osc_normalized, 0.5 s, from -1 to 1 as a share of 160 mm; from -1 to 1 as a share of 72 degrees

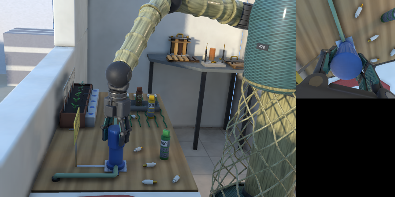R 962 -40 123, 1 0 -100, -38 93 0, 58. Camera 1538 829 633, -60 -73 -33, -79 62 6

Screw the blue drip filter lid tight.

[-0.003, -0.008, -0.010, 0.005, 0.003, -0.829, 0.20]
